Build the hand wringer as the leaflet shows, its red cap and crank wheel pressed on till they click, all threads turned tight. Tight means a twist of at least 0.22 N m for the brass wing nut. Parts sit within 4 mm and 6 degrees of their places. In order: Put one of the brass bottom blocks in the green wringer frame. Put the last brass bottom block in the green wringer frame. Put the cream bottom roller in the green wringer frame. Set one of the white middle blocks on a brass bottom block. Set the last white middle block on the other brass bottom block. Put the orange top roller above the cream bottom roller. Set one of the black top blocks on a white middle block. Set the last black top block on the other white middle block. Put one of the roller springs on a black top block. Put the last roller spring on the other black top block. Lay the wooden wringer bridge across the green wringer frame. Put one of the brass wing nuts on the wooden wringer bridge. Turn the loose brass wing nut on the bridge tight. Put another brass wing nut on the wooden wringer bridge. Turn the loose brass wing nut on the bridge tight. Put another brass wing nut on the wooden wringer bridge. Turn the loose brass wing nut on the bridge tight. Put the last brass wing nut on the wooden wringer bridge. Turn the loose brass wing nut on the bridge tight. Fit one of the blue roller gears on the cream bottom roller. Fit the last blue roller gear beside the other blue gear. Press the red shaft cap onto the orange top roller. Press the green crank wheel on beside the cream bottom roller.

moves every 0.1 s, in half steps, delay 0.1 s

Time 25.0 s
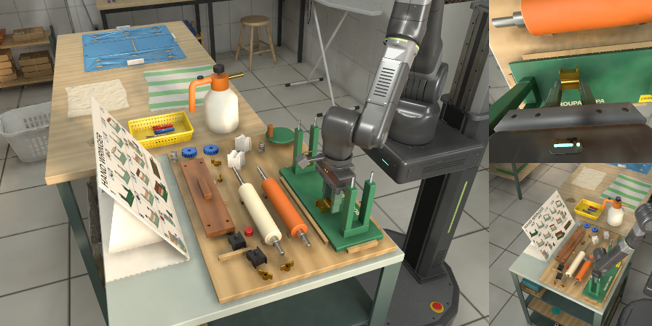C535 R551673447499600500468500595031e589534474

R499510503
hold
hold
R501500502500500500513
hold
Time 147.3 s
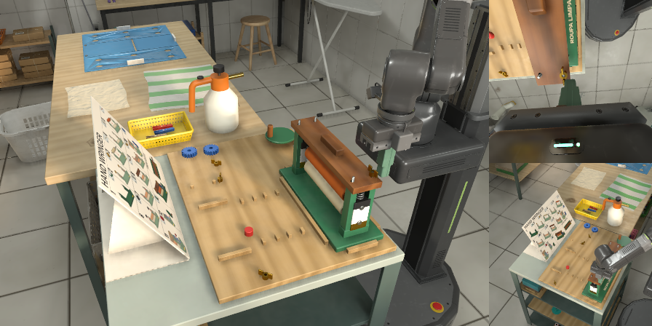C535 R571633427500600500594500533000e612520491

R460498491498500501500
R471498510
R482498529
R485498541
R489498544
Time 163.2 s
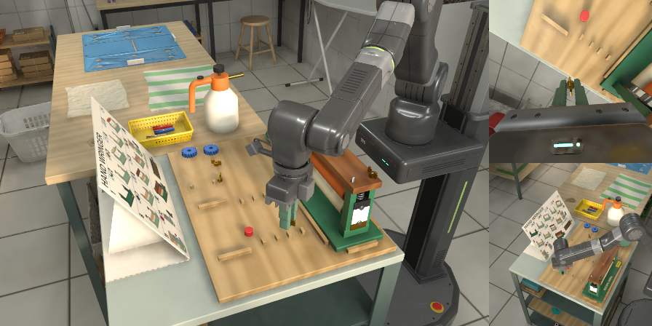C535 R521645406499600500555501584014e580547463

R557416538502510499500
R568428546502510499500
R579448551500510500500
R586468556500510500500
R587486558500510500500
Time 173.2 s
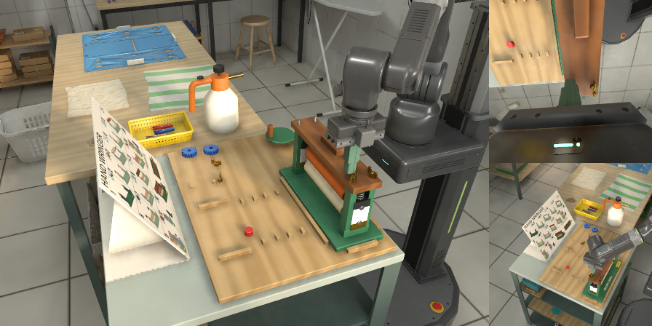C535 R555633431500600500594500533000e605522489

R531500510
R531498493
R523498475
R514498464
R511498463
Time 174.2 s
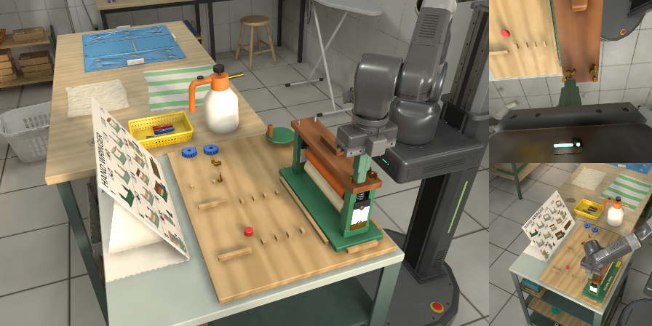C535 R557633422500600500594500533000e605524484

R480500530
R488498542
R490498543
R508498533
R528498521
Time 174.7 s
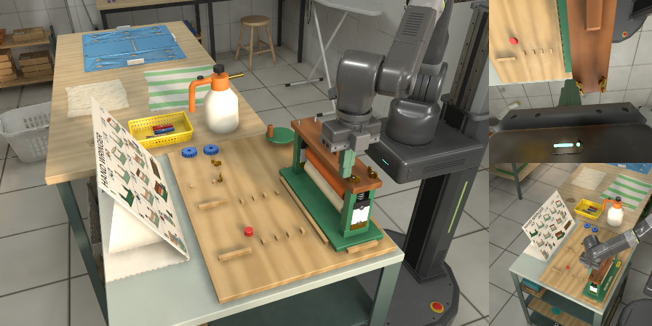C535 R552633427500600500594500533000e603523487

R541498518
R541498515
R532498495
R522500473
R515500463
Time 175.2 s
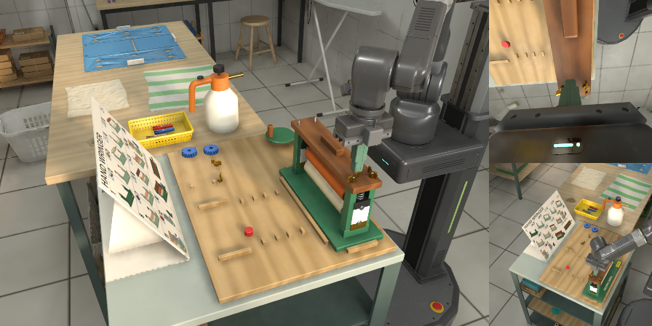C535 R559633432500600500594500533000e607521490

R511500463
R493498472
R472498484
R462498487
R459498489
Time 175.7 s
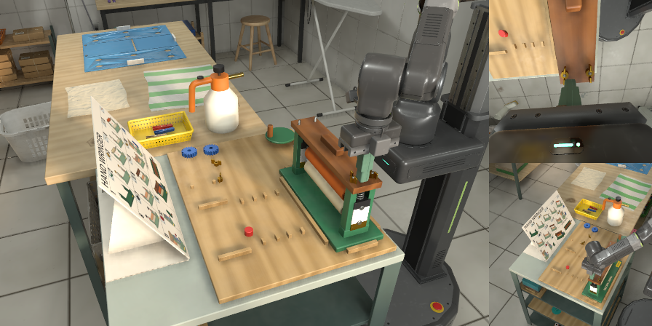C535 R559633423500600500594500533000e606524485

R469500507
R484496523
R494486522
R501476513500498500500
R508478509500486500500
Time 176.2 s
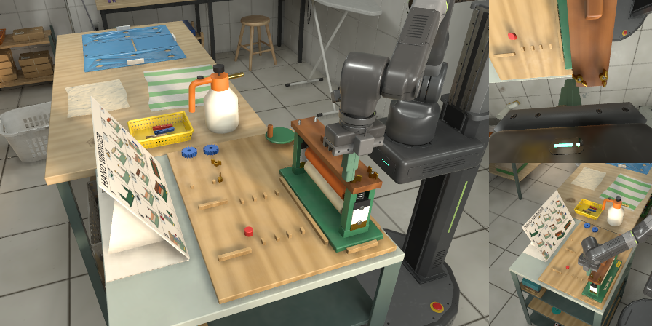C535 R552632424500600500594500533000e603524485

R515488510500472500532
R519496512500466500500
R519498512500468500500
R512500509500480500500
hold
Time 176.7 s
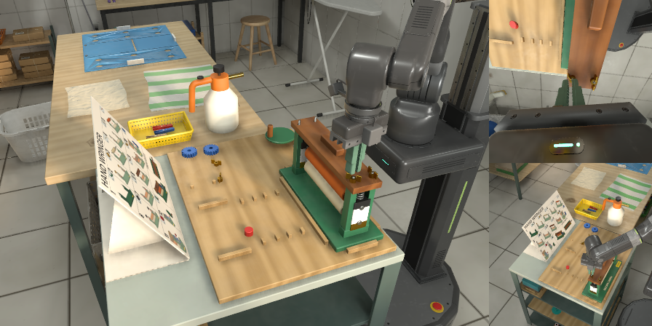C535 R555629426500600500586500552006e606522488

hold
hold
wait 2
R501506502
R501514502
R501520502
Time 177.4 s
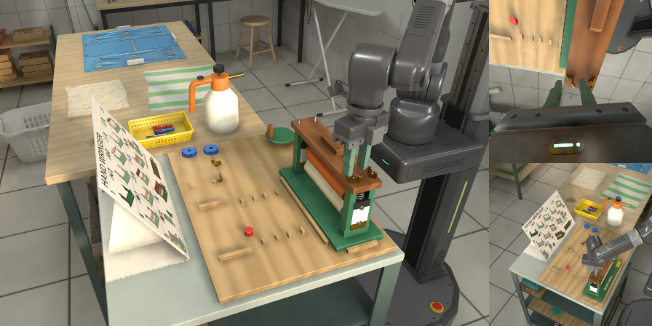C535 R556630427500600500583500556032e606522488

R502518503
R502518503501500502500
R501516502
R501510502500500500500
R499502503
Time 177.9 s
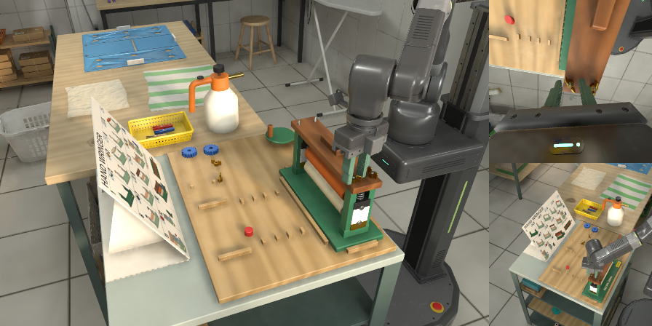C535 R557635426500600500583500556032e605524486

hold
R499498503500500500468
hold
hold
R502498503
hold
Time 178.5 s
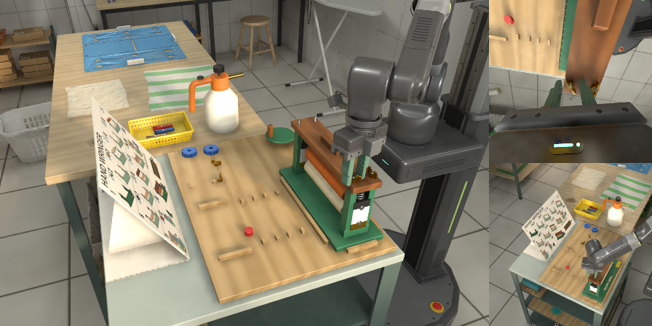C535 R556636426500600500583500556024e604524485

hold
R502498503500506500500
R502498503500540500500
R502498503500576500500
R502498503500592500500
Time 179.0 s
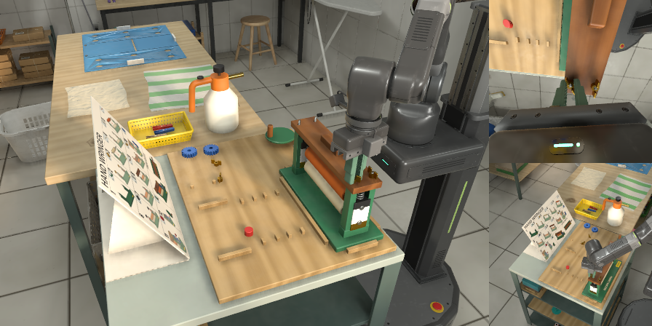C535 R556636426500600500589500546013e604524485

R502498503500590500500
R502498503500558500500
hold
hold
R502498503500504500500
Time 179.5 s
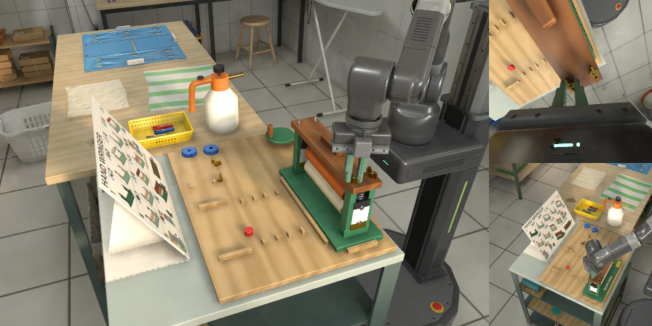C535 R556636426500600500600500490013e604524485

hold
R502498503500504500511
hold
R502498503500502500500
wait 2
R499498503
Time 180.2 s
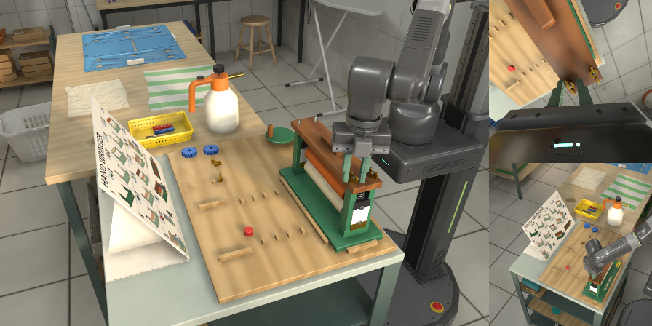C535 R557636427500600500599500489024e604524485

R499494503
R498474504
R491454512500496500500
R466454536500486500500
R440464560500476500503
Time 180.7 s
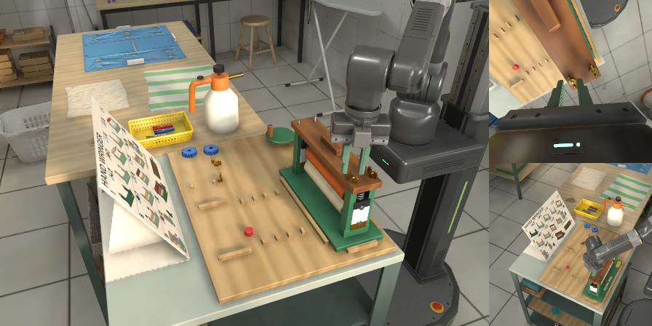C535 R555629428500600501600500491024e605523488

R429472572500470500500
R427474573498470501500
R427474573500470500500
R425474574500470500500
R425474574501470502500
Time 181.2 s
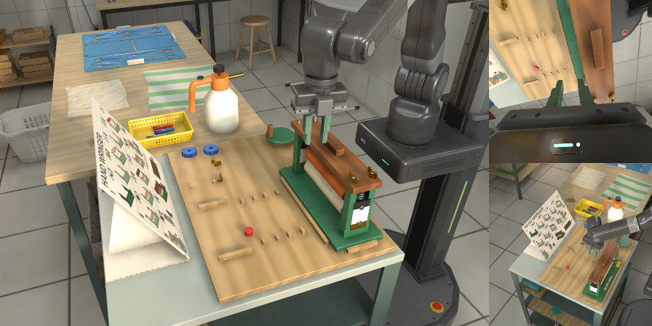C535 R535622447500600500598500518027e601520497

R425476574501468502500
R427480573500468500503
R427488573500470500500
R429510572501470502500
R434536569501468502500
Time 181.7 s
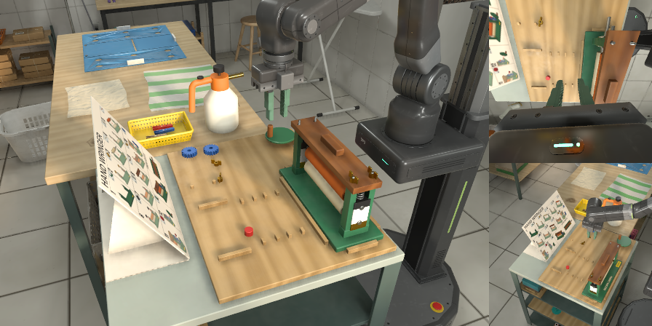C535 R515617467500600499589500546030e593521502

R439556561500468500500
R441566558500468500500
R445570556501468502500
R448570554501470502500
R448572554501470502500
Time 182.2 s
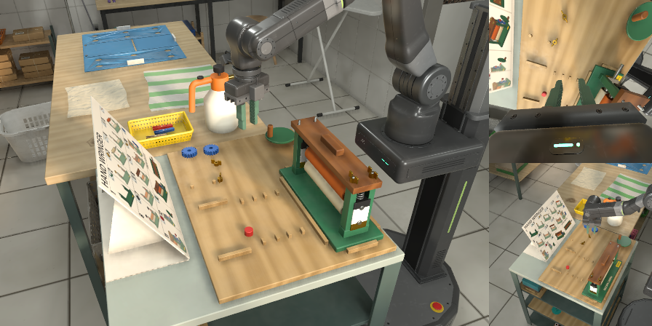C535 R498634484500600500571500570030e577527503

R448572554500470500500
R446572555500470500500
R446572555501470502500
R448572554501470502500
R450572553498470501500
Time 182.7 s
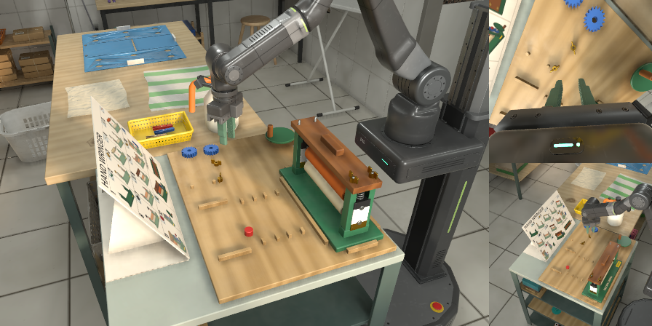C535 R485652497501600500551500586030e559539505

R458570543498476501500
R468564533501482502500
R484554516501490502500
R496540505
R503520501
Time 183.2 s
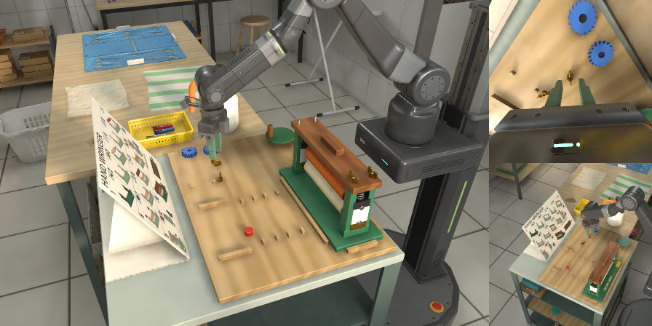C535 R475671507500600500533500594030e545552507

hold
hold
R502498499
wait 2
R502498499
R503498498
hold
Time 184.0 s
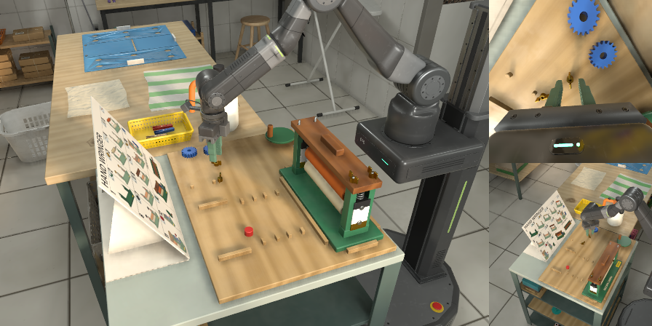C535 R475673507500600500533500594030e544553507

R502498499
hold
hold
R502506499500502500500
R500514500502504499500
R500520500
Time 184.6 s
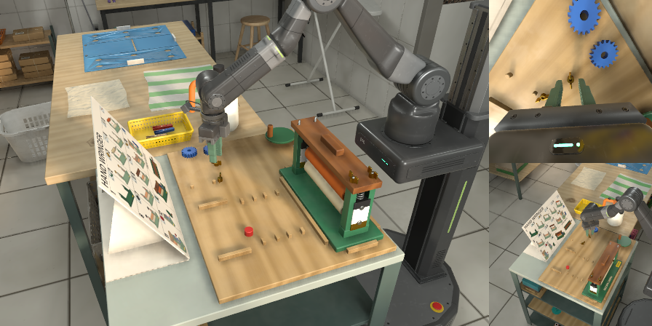C535 R475674507500600500534500594030e544553507

R503520501501502502500
R503520501
R503516501
R500510500
hold
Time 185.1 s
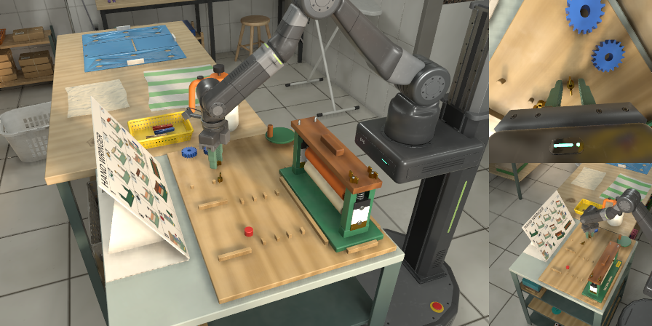C535 R475680507500600501536499593030e541556506

hold
R503498501500500500470
hold
hold
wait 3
R502494499
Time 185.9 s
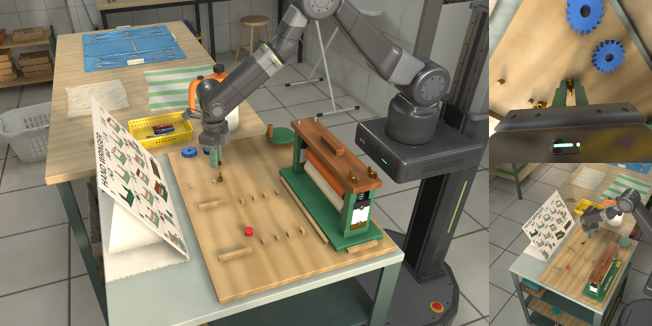C535 R475680507500600501536499593014e541557506

R502474499
R506452499
R529438494500504500500
R555434487500510500500
R572432484500514500500
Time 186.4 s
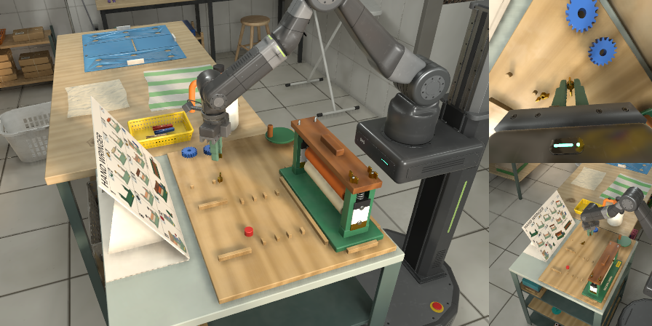C535 R477672506500600501537500593014e546551507

R578434482500514500500
R581438480499514498500
R581438480499514498500
R581438480499514498500
R581436480500514500500
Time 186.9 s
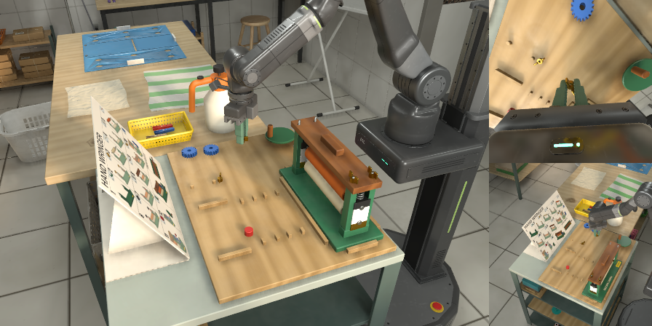C535 R497654501500600500548500588013e566533507

R581436480500516500500
R582438482501516497500
R582438482501514497500
R579438481500514500500
R575440482500514500500
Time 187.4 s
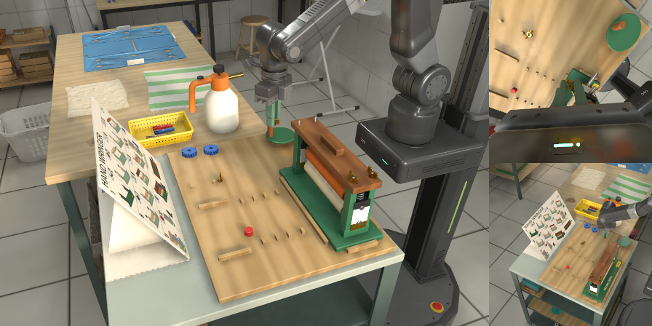C535 R519637495500600501560499580013e590521510

R570448485499512498500
R548474491499508498500
R525500495
R510508497500502500500
hold
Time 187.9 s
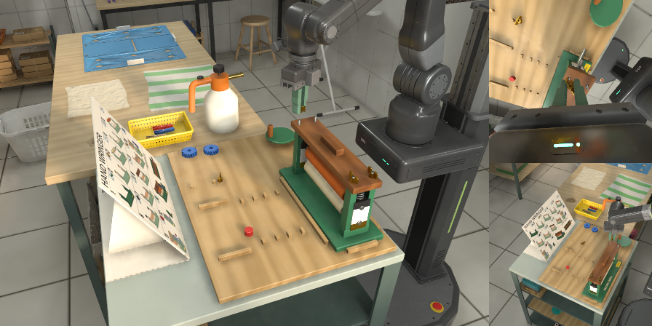C535 R534628492500600500567500574013e606516515

hold
hold
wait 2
R498500501
hold
R501500502
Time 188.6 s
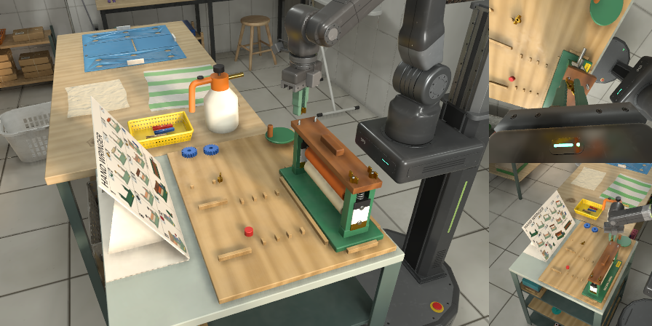C535 R534628491500600500568500574013e606516515

hold
hold
R501506497
R501514495
R503516494
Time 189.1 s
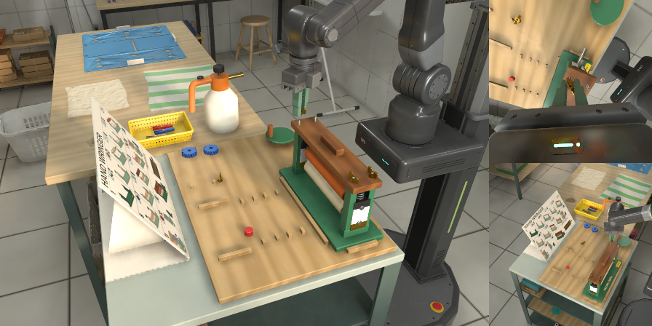C535 R534629491500600500568500574013e605516515

R502514496
R501514497
R500514500
R501514502
R503514501
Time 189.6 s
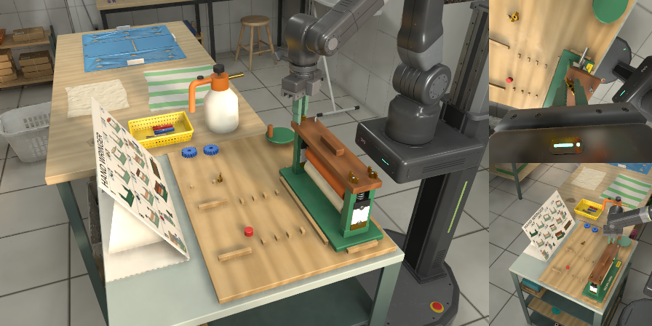C535 R534634490500600500568500574013e603517513

hold
R501502502500502500500
R501502502499508498500
R501502502500516500500
R501502502500526500500
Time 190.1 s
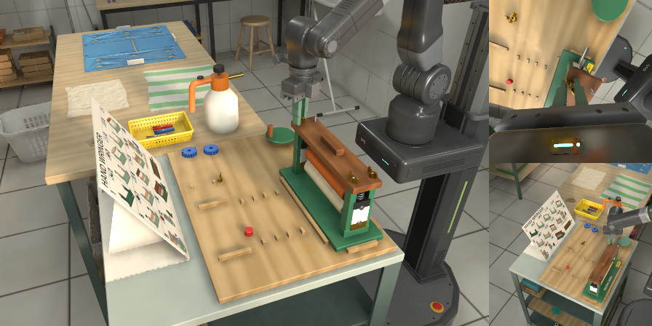C535 R534635490500600500571500571013e602517512

R501502502500532500500
R501502502500534500500
R501502502500534500500
R501502502500534500500
R501502502500530500500
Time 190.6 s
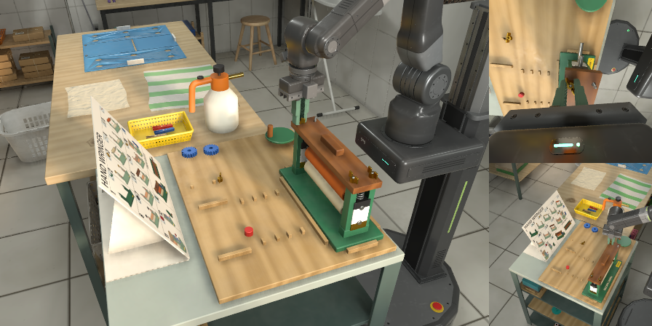C535 R534635490500600500588500548013e602517512

R501502502500524500500
R501502502500516500500
R501502502500510500500
R501502502500504500500
hold
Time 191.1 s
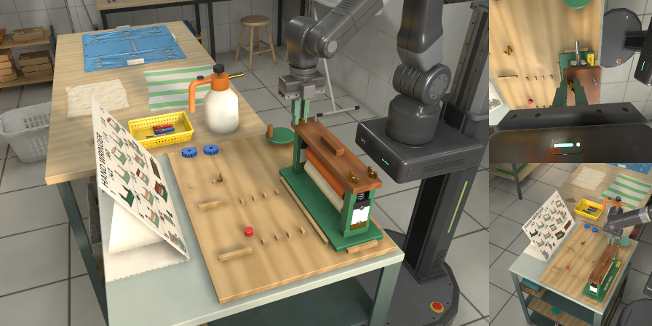C535 R534635490500600500594500533013e602517512

hold
R501502502500500500510
R501502502500500500509
hold
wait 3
R502490499
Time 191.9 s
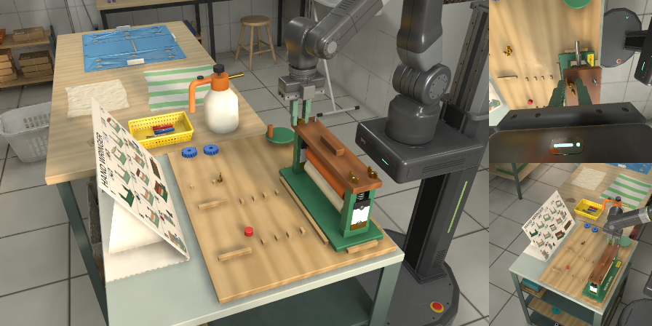C535 R534635490500600500594500533022e601517512

R502476499
R500470500
R497472499
R489482497
R477494493
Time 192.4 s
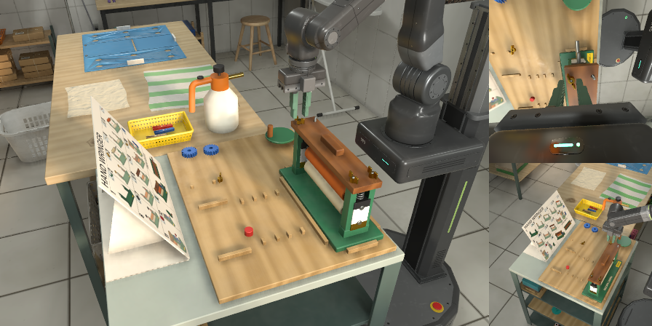C535 R533629490500600500594500533022e604516514

R477500493
hold
hold
R503498501500500500478
hold
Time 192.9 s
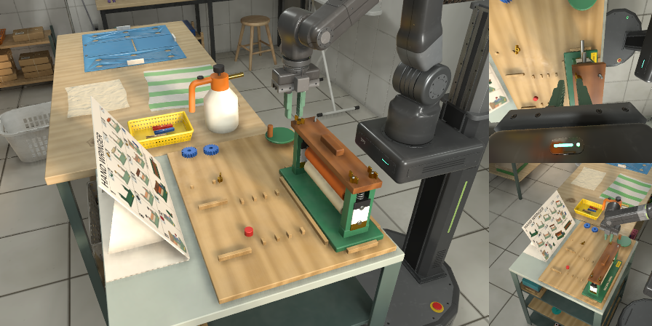C535 R530629489500600500594500533022e602517512

R500500500
hold
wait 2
R501500502
R501510502
R502518503
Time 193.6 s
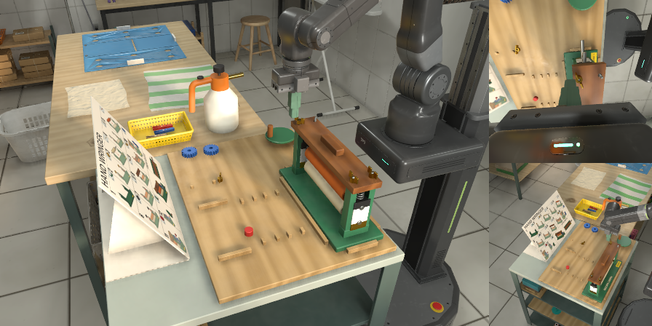C535 R530629489500600500594500533000e601517512

R496516516
R494508529
R510502529
R530500520
R540498516
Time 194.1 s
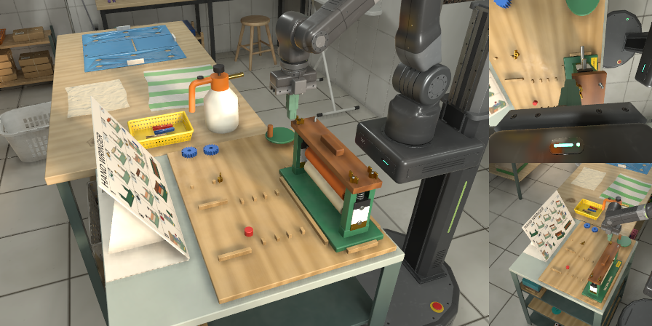C535 R530633493500600500594500533000e600517513

R542498512
R533498492
R521500472
R515500463
R513500462
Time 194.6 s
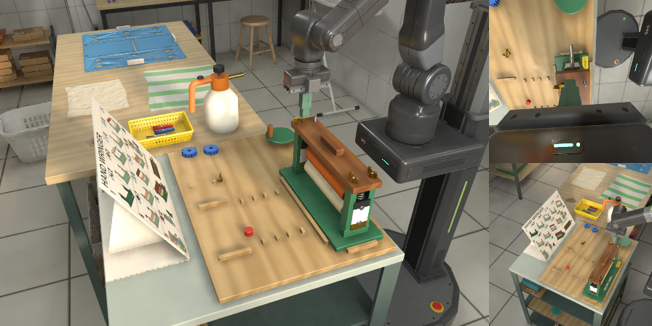C535 R538632493500600500594500533000e606516515

R493500469
R473500481
R461500486
R459500489
R470500508
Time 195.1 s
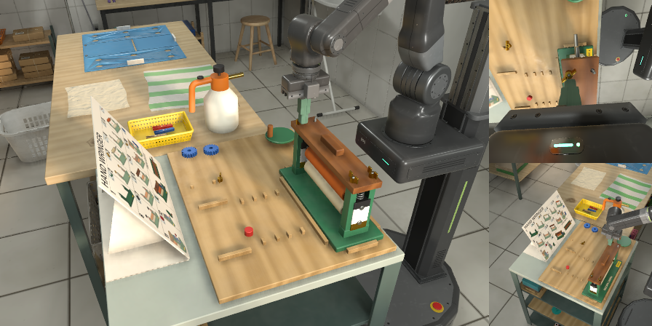C535 R535632486501600500594499533000e602517511

R482498529
R487498540
R489498541
R509500532
R530500520
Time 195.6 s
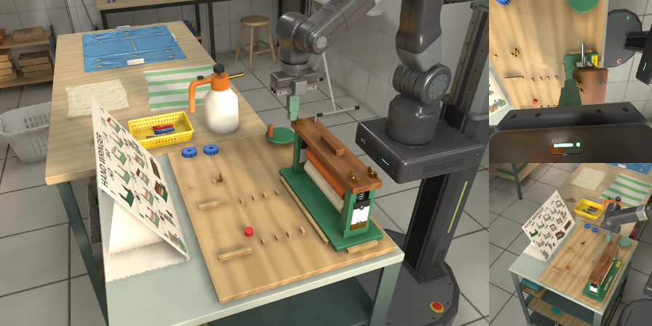C535 R529633492501600500594500533000e599518512

R540498513
R542498512
R532498495
R522500473
R514500461
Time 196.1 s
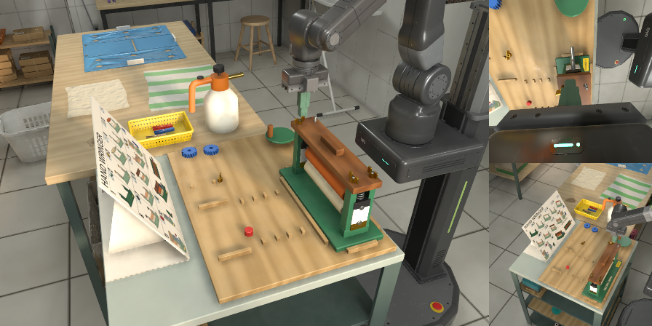C535 R537632495500600500594500533000e606516515

R512500461
R493500469
R474500480
R462500487
R459500489
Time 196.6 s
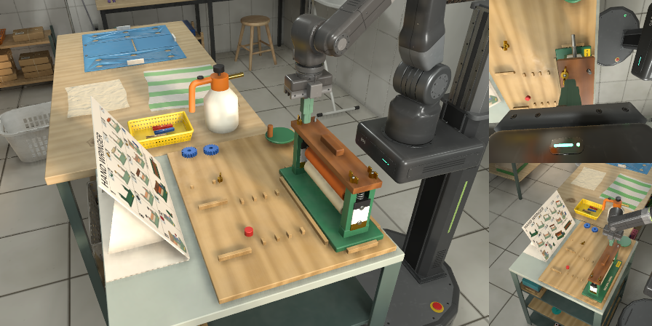C535 R537633487501600501594499533000e604517512

R470500508
R481498527
R488498539
R489498541
R509498532
